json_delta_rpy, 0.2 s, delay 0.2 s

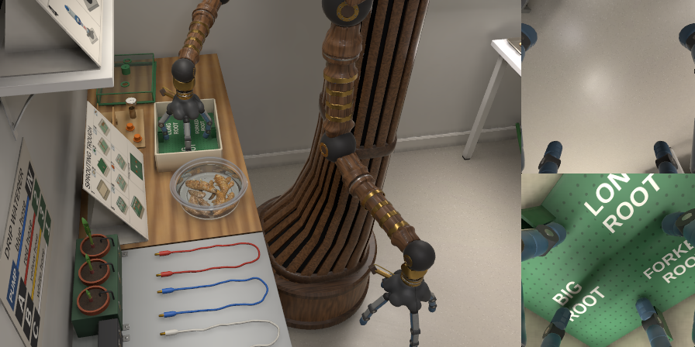R 488 -144 828, 3 -1 -100, -100 6 -3, 125, tips 0 -76 180, 90 0 179, 0 69 183, -90 0 179. L -43 679 715, 0 0 -100, 0 -100 0, 195, tips 0 110 179, 110 0 179, 0 -110 179, -110 0 179. Base. Camera 586 1461 2138, -17 -71 -69, -98 21 2

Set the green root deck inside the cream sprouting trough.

{"right": {"grip": 0.95, "thumb": {"thumb_x": 0.0, "thumb_y": 28.4, "thumb_z": 8.5}, "index": {"index_x": -2.2, "index_y": 0.0, "index_z": -0.2}, "middle": {"middle_x": -0.1, "middle_y": -44.1, "middle_z": 16.7}, "ring": {"ring_x": 2.7, "ring_y": 0.0, "ring_z": 0.5}}}
